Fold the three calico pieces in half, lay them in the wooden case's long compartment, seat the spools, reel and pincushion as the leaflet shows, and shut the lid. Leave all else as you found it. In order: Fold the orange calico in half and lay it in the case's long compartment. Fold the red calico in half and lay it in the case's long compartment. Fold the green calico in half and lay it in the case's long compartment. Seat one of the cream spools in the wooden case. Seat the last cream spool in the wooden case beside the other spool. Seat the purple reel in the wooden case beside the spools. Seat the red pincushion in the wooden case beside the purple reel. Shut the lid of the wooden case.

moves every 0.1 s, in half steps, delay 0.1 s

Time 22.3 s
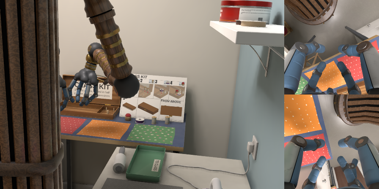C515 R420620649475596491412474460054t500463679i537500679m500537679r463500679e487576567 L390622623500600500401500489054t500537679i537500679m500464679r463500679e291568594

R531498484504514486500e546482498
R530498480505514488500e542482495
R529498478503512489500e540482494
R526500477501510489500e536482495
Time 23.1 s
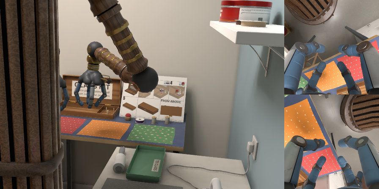C515 R433621641491600499403491476054t500463679i537500679m500537679r463500679e505568562 L390623623500600500401500489054t500537679i537500679m500464679r463500679e291568594

R519502473500508494500e524486490
R517502474500508494500e520488492
R514502477500508494500e519488492
R514502477501506496500e519486494
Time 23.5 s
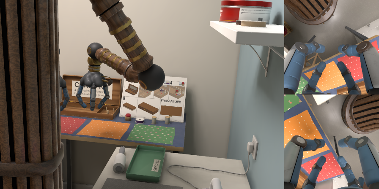C515 R438621636496600500402496483054t500463679i537500679m500537679r463500679e510564559 L390622623500600500401500489054t500537679i537500679m500464679r463500679e291568594

R512502477499506496500e517490493
R510502478499506496500e513492494
R509502481499504496500e511492495
R507500483501504497500e509494495
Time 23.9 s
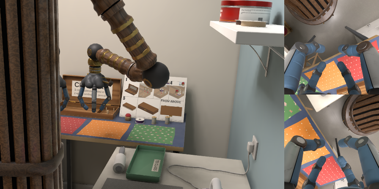C515 R441622631498600500401498487054t500463679i537500679m500537679r463500679e514562557 L390622623500600500401500489054t500537679i537500679m500464679r463500679e291568594

R506500486501504497500e509494495
R505500488499502498500
R503500491
hold
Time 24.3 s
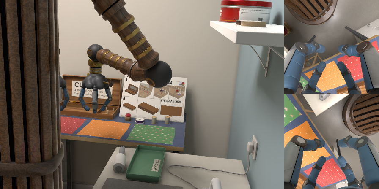C515 R442622629500600500401500489054t500463679i537500679m500537679r463500679e516561556 L390623623500600500401500489054t500537679i537500679m500464679r463500679e291568594

R499498496500502500500
hold
hold
hold
B504500498
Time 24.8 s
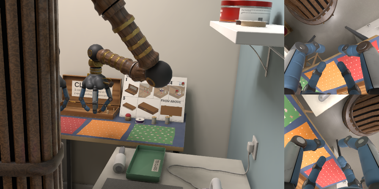C515 R442622629500600500401500490054t500463679i537500679m500537679r463500679e516561555 L390623623500600500401500489054t500537679i537500679m500464679r463500679e291568594

B511500493
B521500487
B530499482
B537499477
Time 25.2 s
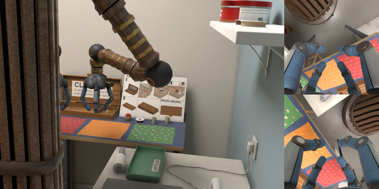C515 R445622633500600500400500493054t500463679i537500679m500537679r463500679e517561559 L393622629500600500400500492054t500537679i537500679m500464679r463500679e294568606

B542499474
R499500498 B546499471
B548498470
B548498470
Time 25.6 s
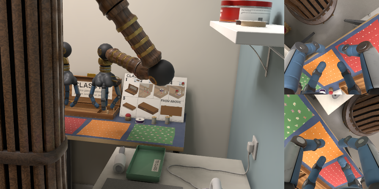C515 R455623648500600500400500501054t500463679i537500679m500537679r463500679e520561567 L403623648500600500400500500054t500537679i537500679m500464679r463500679e302568634

B547498471
B543499472
L498498496 B538499476
B531499480
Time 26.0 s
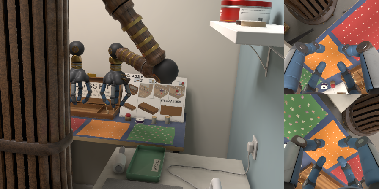C515 R467623661500600500400500510054t500463679i537500679m500537679r463500679e525561575 L415623667500600500400500509054t500537679i537500679m500464679r463500679e313568660

B524499485
B515500491
hold
hold
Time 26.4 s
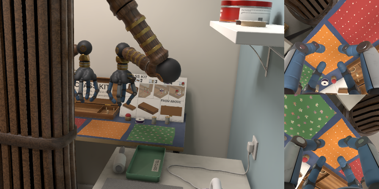C515 R473623667499600500401499514054t500463679i537500679m500537679r463500679e527561578 L421623674500600500401500513054t500537679i536500679m500464679r463500679e318568670

hold
hold
hold
hold
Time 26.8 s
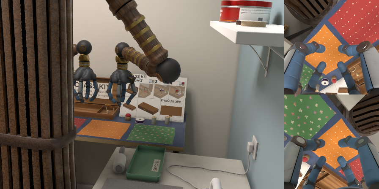C515 R472622666500600500401500514054t500463679i537500679m500537679r463500679e526561578 L420622673500600500401500513054t500537679i537500679m500464679r463500679e317568669

hold
hold
hold
R498510501e514490512 L498510501
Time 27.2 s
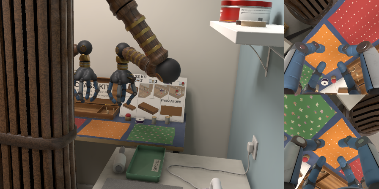C515 R472622667500600500401500514054t500463679i537500679m500537679r463500679e526561578 L420623674500600500401500513054t500537679i537500679m500464679r463500679e317568669

R500526507e526480524 L500526507
R503548512500502500500e512490521 L500548516500502500500
R503566517e493506511 L503566524
R503582521500502500500e481516511 L503582528500504500500
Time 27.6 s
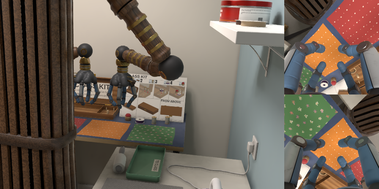C515 R473631669500600500401500515054t500463679i537500679m500537679r463500679e529559582 L421631677500600500401500514054t500537679i537500679m500463679r463500679e318569669

R503592524502504499500e476520514 L503592528
R504592523502504499500e474520515 L503594528502504499500
R505588520e473520516 L505590527
R503576517502502499500e466524509 L503578521501502497500
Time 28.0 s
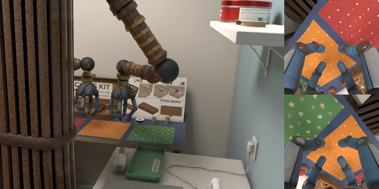C515 R474651675500600499401500517054t500463679i537500679m500537679r463500679e523564586 L422651684499600500401499517054t500537679i537500679m500463679r463500679e321569669

R501562513e463526501 L502564515501502497500
R501544506 L500544507
R500530500502502499500 L498528501
R497516499 L498516501
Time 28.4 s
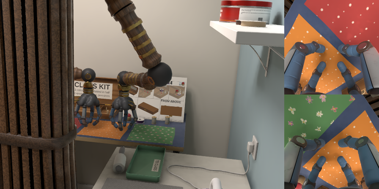C515 R475664677500600499402500518054t500463679i537500679m500537679r463500679e518567586 L423664687500600499402500518054t500537679i537500679m500463679r463500679e323571667

R497508499 L497510499
hold
R499502498
hold
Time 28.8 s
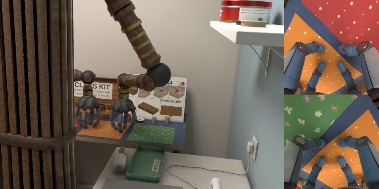C515 R475666677500600500402500518054t500463679i537500679m500537679r463500679e517567586 L423666687500600500402500518054t500537679i536500679m500464679r463500679e323571667

hold
Li493500501r507500501
hold
Li493500501r507500501
Li492500500r507500500
Li491500499r507500500
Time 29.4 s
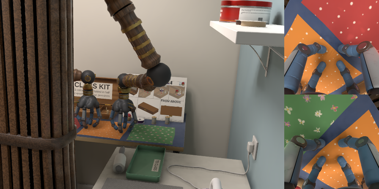C515 R475666677500600500402500518054t500463679i537500679m500537679r463500679e517568586 L423666687500600500402500518054t500537679i532500680m500463679r469500680e323571667

Ri499500500 Li491500499r507500500
Li494500499r507500500
Lr508500499
Lr509501498
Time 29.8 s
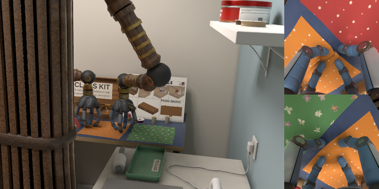C515 R475666677500600500402500518054t500463679i537500679m500537679r463500679e517568586 L423666687500600501402500518054t500537679i523500679m500463679r475500680e323571667

Lr510501497
Lr506501497
Lr498500499
L499502498r494500501
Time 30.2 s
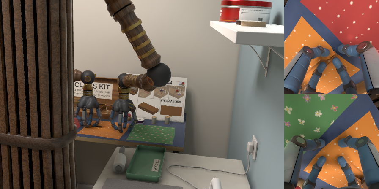C515 R475666677500600500402500518054t500463679i537500679m500537679r463500679e517568586 L423666687500600500402500518054t500537679i521500678m499464679r485500677e323571667

hold
Lr496500501
Ri498500500r502500500
Ri493500501r507500501
